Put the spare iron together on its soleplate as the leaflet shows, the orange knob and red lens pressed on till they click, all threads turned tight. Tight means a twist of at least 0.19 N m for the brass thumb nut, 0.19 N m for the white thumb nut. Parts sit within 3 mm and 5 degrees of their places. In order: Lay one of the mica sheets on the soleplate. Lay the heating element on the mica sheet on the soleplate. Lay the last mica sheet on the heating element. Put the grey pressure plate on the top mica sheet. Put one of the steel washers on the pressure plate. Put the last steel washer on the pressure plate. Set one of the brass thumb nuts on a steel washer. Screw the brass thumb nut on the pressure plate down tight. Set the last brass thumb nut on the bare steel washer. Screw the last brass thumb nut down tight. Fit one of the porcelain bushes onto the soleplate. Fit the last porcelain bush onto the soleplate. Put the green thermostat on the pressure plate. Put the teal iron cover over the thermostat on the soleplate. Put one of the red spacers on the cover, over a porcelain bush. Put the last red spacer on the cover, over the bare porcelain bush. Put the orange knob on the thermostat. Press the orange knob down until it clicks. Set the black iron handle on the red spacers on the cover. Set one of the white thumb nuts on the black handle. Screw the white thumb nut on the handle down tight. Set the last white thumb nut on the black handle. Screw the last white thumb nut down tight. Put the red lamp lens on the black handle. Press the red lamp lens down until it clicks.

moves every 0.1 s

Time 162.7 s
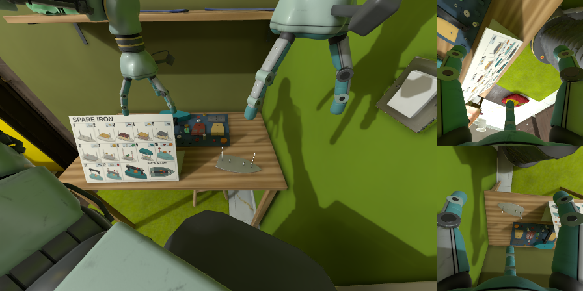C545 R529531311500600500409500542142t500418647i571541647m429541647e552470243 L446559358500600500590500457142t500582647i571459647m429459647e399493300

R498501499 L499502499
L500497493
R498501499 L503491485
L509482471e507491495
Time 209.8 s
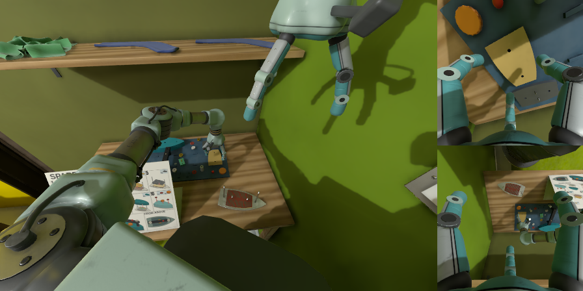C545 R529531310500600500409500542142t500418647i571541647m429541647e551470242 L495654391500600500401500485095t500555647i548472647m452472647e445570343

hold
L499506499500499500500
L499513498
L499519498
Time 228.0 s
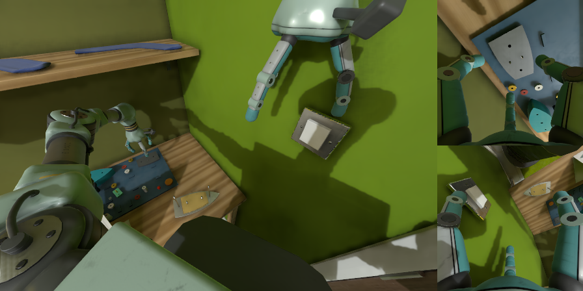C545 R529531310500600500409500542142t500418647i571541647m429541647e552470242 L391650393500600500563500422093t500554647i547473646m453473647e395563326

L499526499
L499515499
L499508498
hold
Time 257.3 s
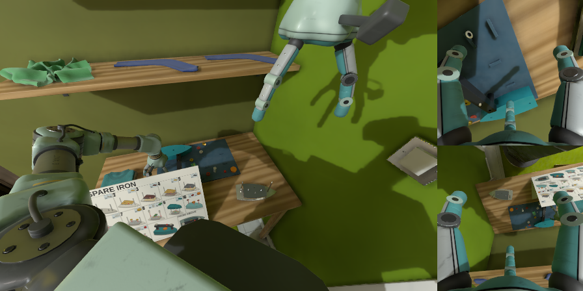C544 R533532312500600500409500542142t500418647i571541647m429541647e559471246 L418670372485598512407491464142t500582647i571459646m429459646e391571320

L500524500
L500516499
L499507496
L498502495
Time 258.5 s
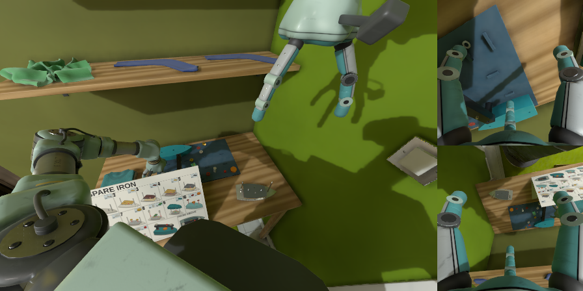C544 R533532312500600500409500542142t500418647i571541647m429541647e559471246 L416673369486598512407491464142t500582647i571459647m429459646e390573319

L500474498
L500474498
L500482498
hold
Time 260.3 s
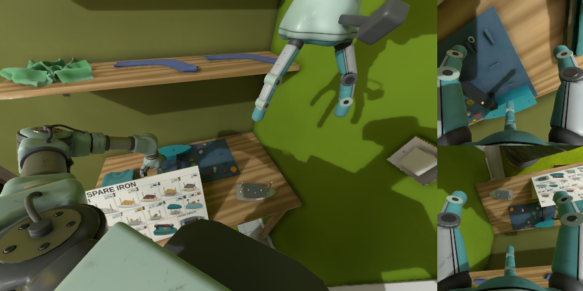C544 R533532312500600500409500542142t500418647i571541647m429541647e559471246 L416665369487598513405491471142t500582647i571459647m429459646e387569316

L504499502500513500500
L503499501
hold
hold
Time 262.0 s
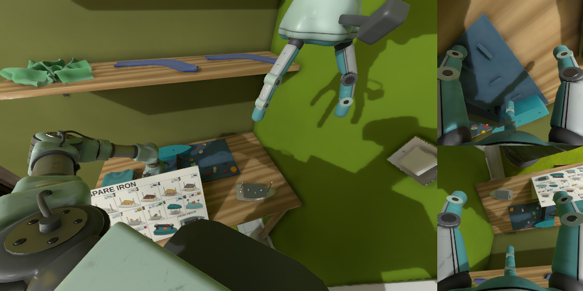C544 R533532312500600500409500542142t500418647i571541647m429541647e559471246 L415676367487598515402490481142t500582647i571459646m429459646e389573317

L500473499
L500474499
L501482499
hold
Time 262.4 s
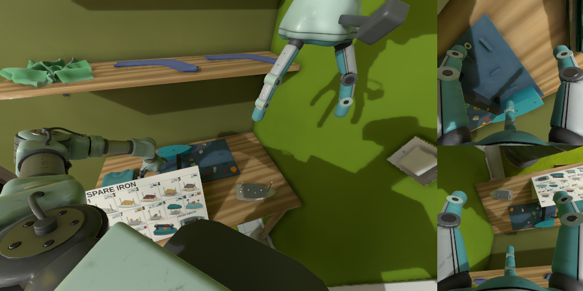C544 R533532312500600500409500542142t500418647i571541647m429541647e559471246 L415668367487598515402490481142t500582647i571459646m429459646e386569315

hold
hold
hold
hold
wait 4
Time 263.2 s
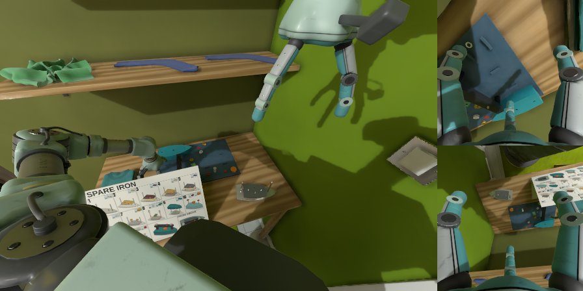C544 R533532312500600500409500542142t500418647i571541647m429541647e559471246 L415667367487598515402490481142t500582647i571459646m429459646e386569315

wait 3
L500490498t500496499i496502500m504503500
L500479498t500488499i489506500m511506500
L500468499500501500500t500489500i490506500m511506500
L501465498500503500500t500490500i490505500m510506500
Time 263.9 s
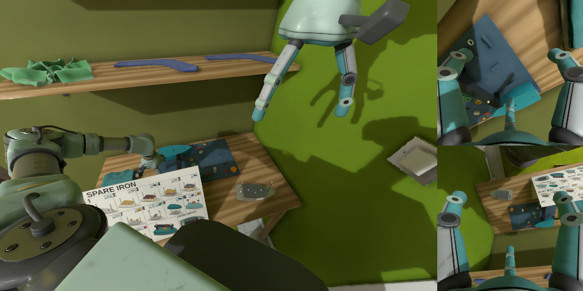C544 R533532312500600500409500542142t500418647i571541647m429541647e559471245 L415661367487598515402490481126t500571647i562465647m439464647e384567313

L504468495498510500500t500493500i490505500m510506500
L506474492496518501500t500495500i490506500m510506500
L509484491495524501500t500495500i491506500m510506500
L509492490494527502500t500494500i491506500m510506500
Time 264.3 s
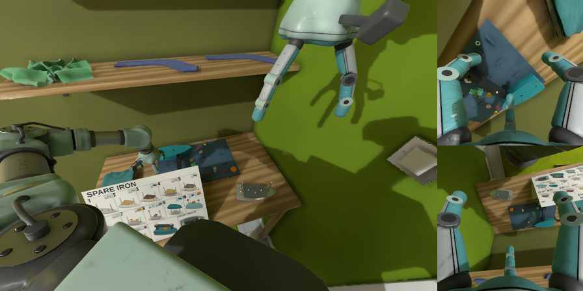C544 R533532312500600500409500542142t500418647i571541647m429541647e559471246 L417652366489599513401489499103t500564647i550471647m450471647e381563311

L510497490494528501500t500492500i490506500m510506500
L510499490494528501500t500491500i490506500m510506498
L510500490495528500500t500491500i490506495m510506494e501498502
L510501489495528500500t500491500i489506491m510506490e502497503
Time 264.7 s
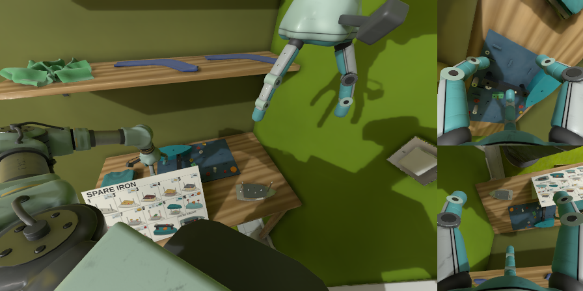C544 R533532312500600500409500542142t500418647i571541647m429541647e559471246 L420651362492599509406489533077t500553647i538478646m463479644e381563310

L510500489495529500500t500492500i489506487m511506488
L510500489496529500500t500489494i490505490m510505492
L509500490496528500500t500488490i491505495m509505496
L509501490496528499500t500488488i491505498m508505499
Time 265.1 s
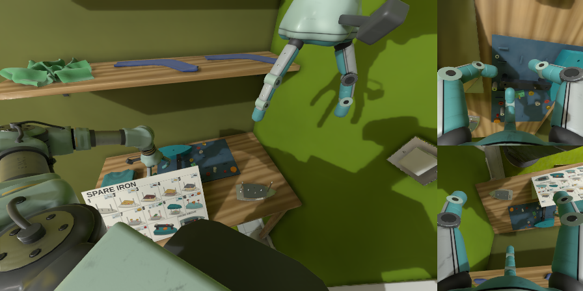C544 R533532312500600500409500542142t500418647i571541647m429541647e559471246 L424651359495600506423492563048t500539641i525485633m476486633e381562311

L509501490496528499500t500488491i490506499m510506499
L510502490496529499500t500491495i495503499m505503499
L510506489496529499500t500493498i496503500m504503500
L510511489497528498500t500495500m502501500
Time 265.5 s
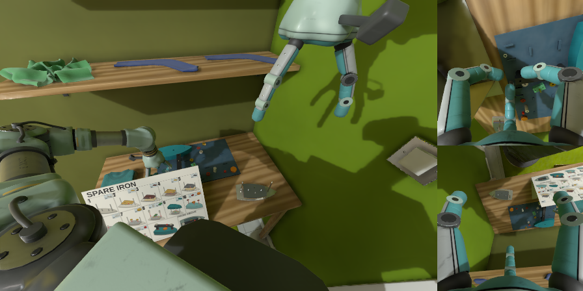C544 R533532312500600500409500542142t500418647i571541647m429541647e559471246 L427651356497600503449497586027t500527633i517490632m484491632e382563311

L508520490497524498500t500496500i498501500
L507527492498520498500t500493500
L504533495499513499500t500494500
L503534497t500498500
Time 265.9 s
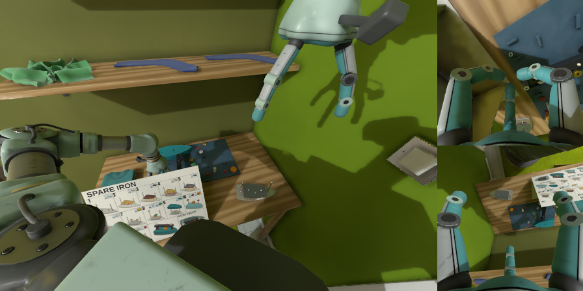C544 R533532312500600500409500542142t500418647i571541647m429541647e559471246 L429660353500600500473500596020t500519633i515491632m485491633e384566313

L501534498500502500500t500498498i495503497m505503497
L501533498t500498500i499500500m501500500
L500531499t500497499i497502498m503502498e511512509
L500527499t500499501i502499501m498499501e510510508
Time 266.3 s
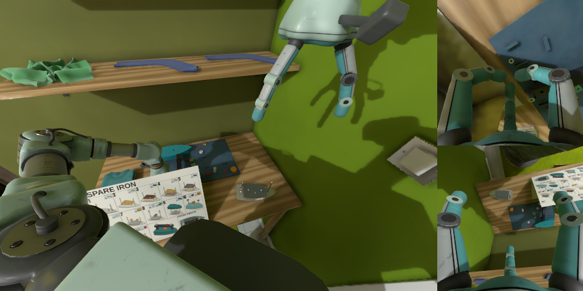C544 R533532312500600500409500542142t500418647i571541647m429541647e559471246 L430671353500600499474501597015t500517632i513492631m487493631e387571316

L500518499i502499501m498499501e507505506
hold
hold
hold
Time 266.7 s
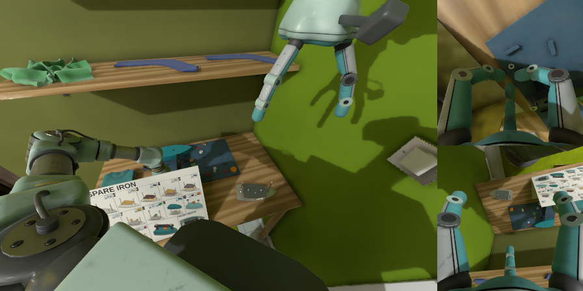C544 R533532312500600500409500542142t500418647i571541647m429541647e559471246 L429676353500600499474500597018t500517633i515492632m486492632e389573317

hold
L500507500
L500514501501500500500
L500521501
L500522500
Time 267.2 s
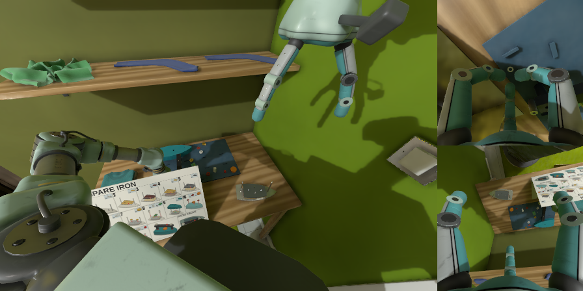C544 R533532312500600500409500542142t500418647i571541647m429541647e559471246 L429679354500600500474500597018t500517633i515492632m486492632e390575318

L500519499
L500514499
L500508499
hold
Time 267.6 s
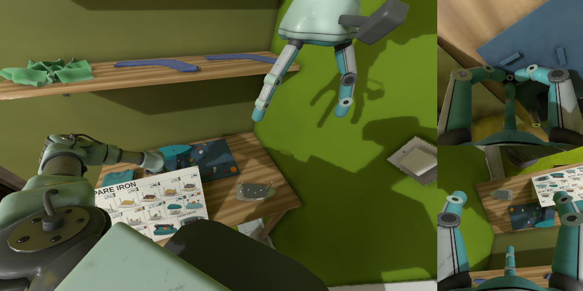C544 R533532312500600500409500542142t500418647i571541647m429541647e559471246 L429685354500600500474500597018t500517633i515492632m486492632e392578319

hold
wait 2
Lt500496500i497502500m503502500
Lt500495500i496502500m504502500
Lt500495500m504502500
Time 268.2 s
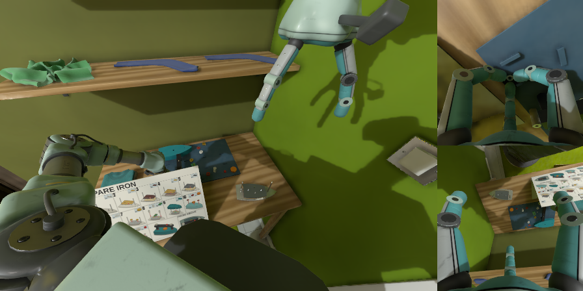C544 R533532312500600500409500542142t500418647i571541647m429541647e559471246 L429685354500600500474500597012t500514632i513493632m488493632e392578319

Lt500496500i496502500m504502500
Lt500496500i496502500m504502500
Lt500496500i496502500m504502500
Lt500500499i499501499m501501499
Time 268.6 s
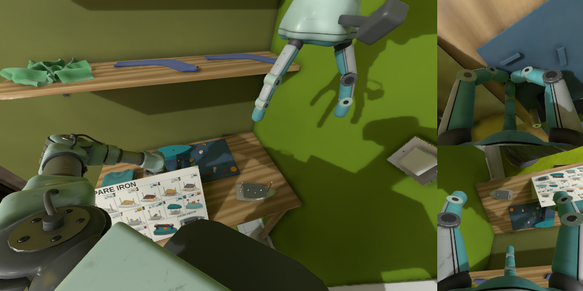C544 R533532312500600500409500542142t500418647i571541647m429541647e558471246 L429685354500600500474500597006t500510633i510494633m490494633e392578319

Lt500498497i496503496m504503496
Lt500497496i495503495m505503495
Lt500496497
L500499499t500496498
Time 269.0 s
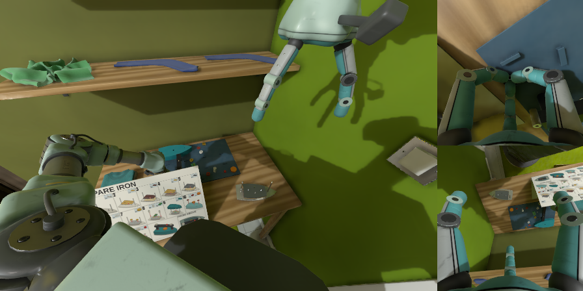C544 R533532312500600500409500542142t500418647i571541647m429541647e558471246 L429685354500600500474500597006t500511632i510494632m490494632e392578319

L500498499
L500495499
L501492499
L501489499
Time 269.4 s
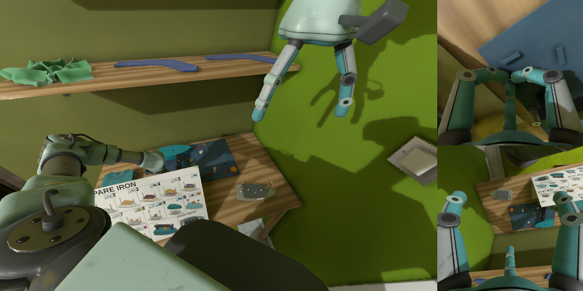C544 R533532312500600500409500542142t500418647i571541647m429541647e559471246 L429684353500600500474500597006t500510633i510494632m490494632e392577319

L501485499
L500481499
L500479499
L500480499
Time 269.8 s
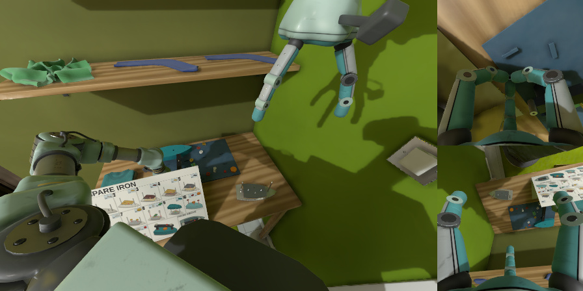C544 R533532312500600500409500542142t500418647i571541647m429541647e559471246 L429678354500600500474500597006t500510633i510494632m490494632e389574318

L501486499
hold
hold
hold
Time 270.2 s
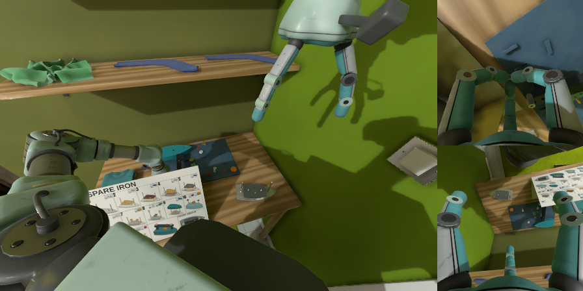C544 R533532312500600500409500542142t500418647i571541647m429541647e559471246 L429674354500600500474500597006t500510633i510494632m490494632e388572317

L500489499
L500476499
L501459499
L504449500500498500500
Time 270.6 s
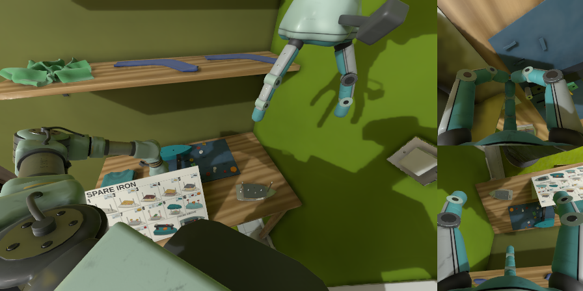C544 R533532312500600500409500542142t500418647i571541647m429541647e559471245 L429665354500600500474500597006t500510633i510494632m490494632e386569315

L517447506500490500500
L532453512500480500500
L551467520499470500500
L562480526499463500500e542499541
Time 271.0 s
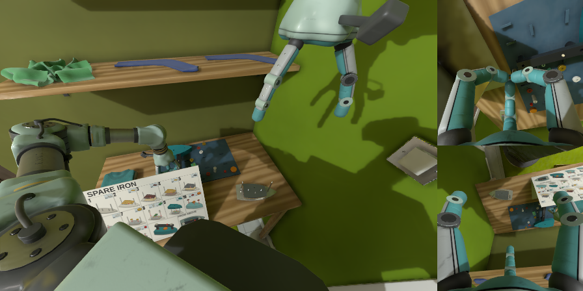C544 R533532312500600500409500542142t500418647i571541647m429541647e559471246 L441650359500600500451500587006t500510633i510494632m490494632e387565318

L568489529499459500500
L569492530500457500500
L569492529500457500500
L569491527500457500500
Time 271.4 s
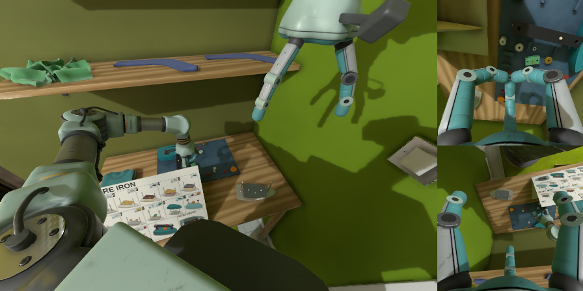C544 R533532312500600500409500542142t500418647i571541647m429541647e558471245 L464646369500600499415500553006t500510633i510494632m490494632e405565332

L570492525500457500500
L572493521501456500500
L573495510501455500500
L574497496501455500500
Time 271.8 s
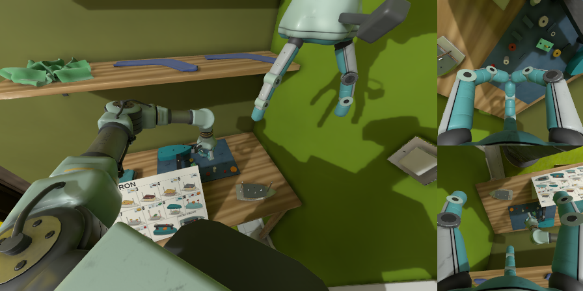C544 R533532312500600500409500542142t500418647i571541647m429541647e558471245 L489644376500600500400500503006t500510633i510494632m490494632e428564342

L571500480500456500500
L568502468500458500500e555491508
L563504460500459500500e553491505
L562505456500460500500e554490502
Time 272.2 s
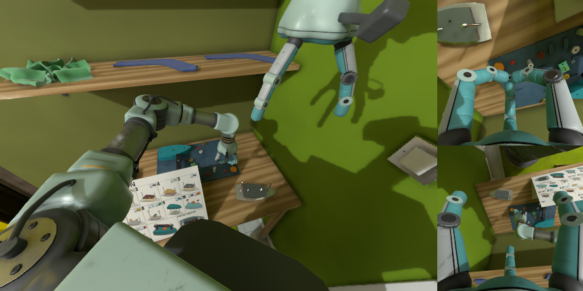C544 R532532312500600500409500542142t500418647i571541647m429541647e558471245 L513645366500600500411500454006t500510633i510494632m490494632e448562346

L562505455500461500500
L561506456500462500500
L556510460500465500500
L548515465500470500500
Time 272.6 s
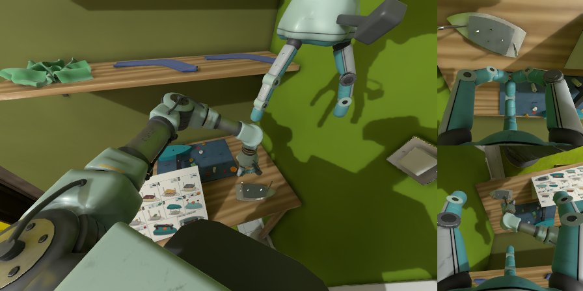C544 R532532312500600500409500542142t500418647i571541647m429541647e557471245 L533647352500600500439500420006t500510633i510494632m490494632e467560345

L531521477500480500500
L515523488
L502518496t500496496i495502497m504503497
hold
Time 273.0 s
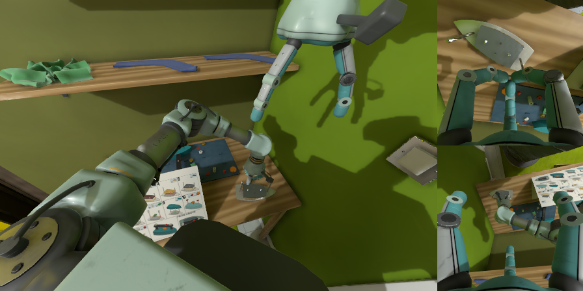C544 R532532312500600500409500542142t500418647i571541647m429541647e557471245 L539654347499600500450499413006t500510632i510494632m490494632e476564343

hold
hold
hold
L502509499501500499500
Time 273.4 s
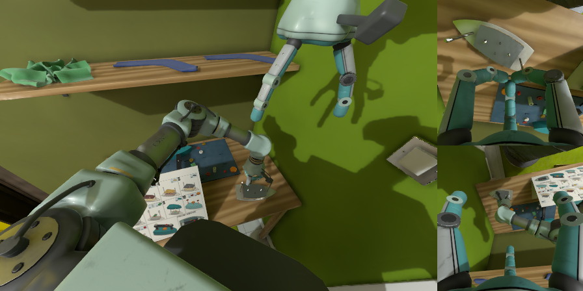C544 R532532312500600500409500542142t500418647i571541647m429541647e557471245 L539654347500600500450500413006t500510632i510494632m490494632e476565343

L503519500
L502531500
L501537500
L500540499
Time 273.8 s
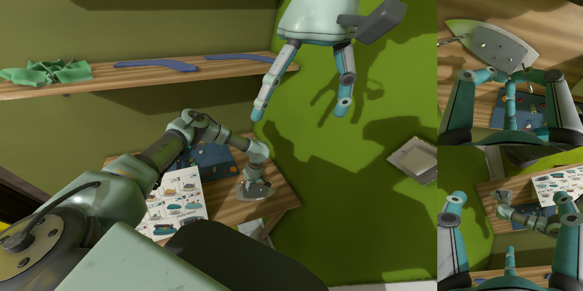C544 R532532312500600500409500542142t500418647i571541647m429541647e557471245 L539665348500600500450500413006t500510632i510494632m490494632e477571341

L500539498
L500533498
L500525499
L500515499
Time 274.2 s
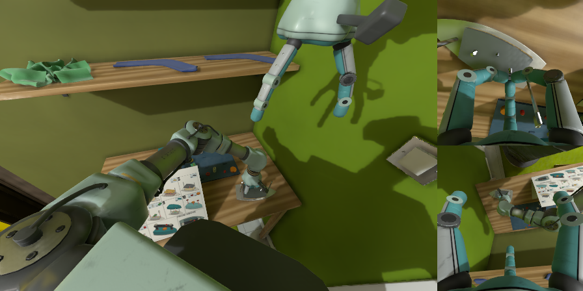C544 R532532312500600500409500542142t500418647i571541647m429541647e557471245 L539676348500600500450500413006t500510632i510494632m490494632e479580338

hold
hold
hold
L500503499
L499505499500499501500
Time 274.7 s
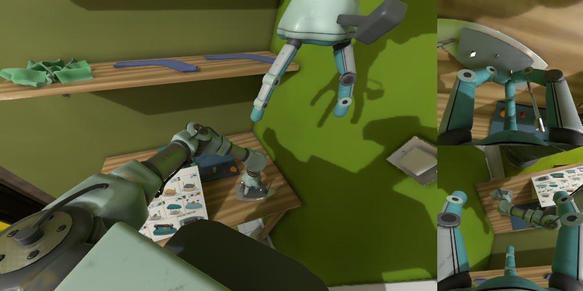C544 R532532312500600500409500542142t500418647i571541647m429541647e557471245 L539677348501600500450501413006t500510632i510494632m490494632e480582338

L499507499
L499506499
hold
L500502499
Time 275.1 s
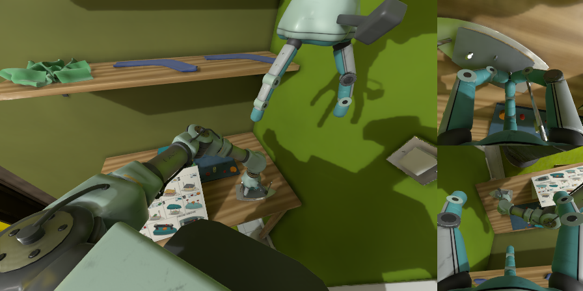C544 R532532312500600500409500542142t500418647i571541647m429541647e557471245 L539679348500600500451500413006t500510632i510494632m490494632e480583337

hold
hold
L500504499
L500507499t500497499i495503497m505503497
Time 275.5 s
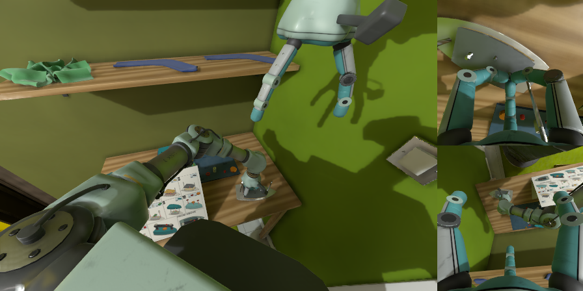C544 R532532312500600500409500542142t500418647i571541647m429541647e557471246 L539679348500600500451500413006t500510632i510494632m490495632e481583337

L500508499
hold
hold
hold
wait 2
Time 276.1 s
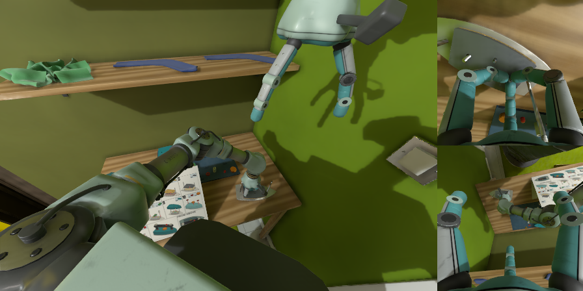C544 R532532312500600500409500542142t500418647i571541647m429541647e557471245 L539681348500600500451500413006t500511632i510494632m490495633e481585336

hold
L499500499
hold
Lt500496497m506502496
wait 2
Lt500498499i498502498m503501498
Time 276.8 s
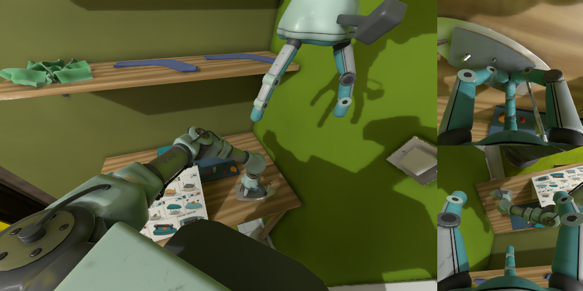C544 R532532312500600500409500542142t500418647i571541647m429541647e557471245 L539681348500600500451500413006t500510632i510494633m490495633e481585336

Lt500500501i499500500m500501500
Lt500502500i501499500m498499500
Lt500503500i503498500m497498500
Lt500506500i505497500m495497500
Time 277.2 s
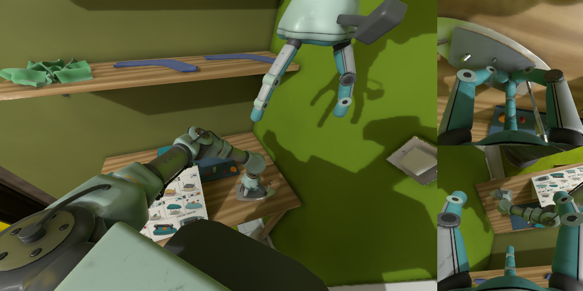C544 R532532312500600500409500542142t500418647i571541647m429541647e557471245 L539681348500600500451500413009t500512633i511493632m489494632e481585336

Lt500506500i505498500m495497500
Lm497498500
hold
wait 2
L500497499
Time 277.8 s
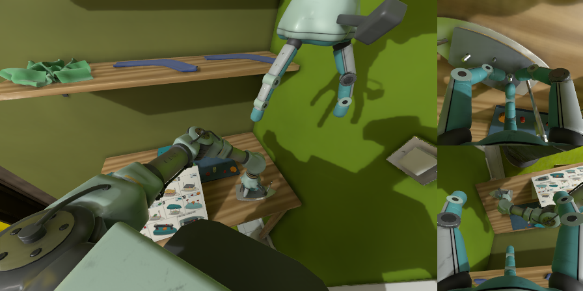C544 R532532312500600500409500542142t500418647i571541647m429541647e557471245 L539681348500600500451500413020t500518632i515491633m485491633e481585336

L500490499
L500478499
L499466499
L499457499
